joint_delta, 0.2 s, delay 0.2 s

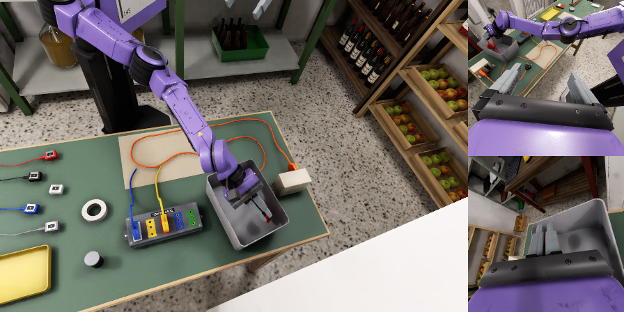R joints 75 -6 -109 39 -44 43 -17, 833 -416 123, 86 -11 -51, -40 -77 -50, 7. L joints 142 33 44 91 29 -72 109, 499 29 358, -12 -84 -54, -97 22 -14, 94. Torso joints 747. Camera 773 -722 792, -12 53 -84, 88 45 16

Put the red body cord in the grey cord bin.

R477508485481469498623523 L500500500501500501499500
